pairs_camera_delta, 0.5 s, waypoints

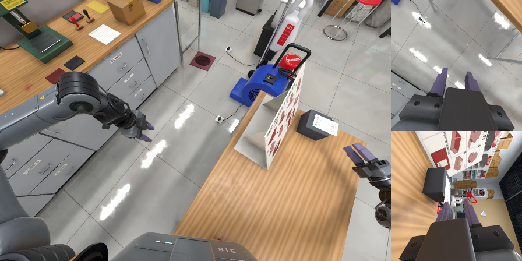R 683 75 582, -29 -85 44, -12 -43 -90, 34. L -202 14 576, 26 37 89, -10 93 -36, 44. Base. Head 6 69. Camera 1497, 0 -36 -93

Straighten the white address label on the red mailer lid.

R: position x=+22 y=-51 z=+70 rotation rx=+0.1 ry=+0.2 rz=+0.7 grip=+1 | L: position x=-1 y=+0 z=+0 | base forward=+0 left=+0 turn_left=+0.0
